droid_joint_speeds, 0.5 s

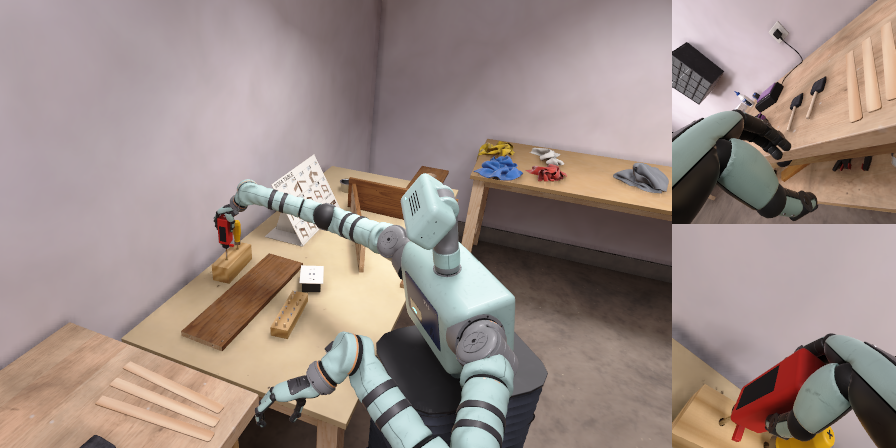R joints 55 77 -15 42 76 -73 39, 565 -720 930, 6 -2 -100, 71 -70 6, 36, tips 3 18 103, 18 65 106, 6 67 105. L joints 67 71 -32 127 83 -105 96, 540 221 1012, 26 0 -97, -97 0 -26, 48, tips 13 -9 104, 18 -69 105, 4 -70 105. Torso joints 169. Base. Camera 642 850 1787, -27 -84 -47, -96 29 4

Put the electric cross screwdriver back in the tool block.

[-0.12, -0.02, 0.01, 0.05, -0.02, 0.10, 0.02, 0.73, 0.000, 0.001, -0.001, 0.000, 0.000, 0.000, 0.000, 0.003, 0.002, -0.01, 0.02, 0.01, 0.02, 0.00, 0.01, 0.00, 0.40, 0.000, 0.000, 0.000, 0.000, 0.000, 0.000, 0.000, 0.000, 0.000, 0.001, 0.000, 0.000, -0.001]
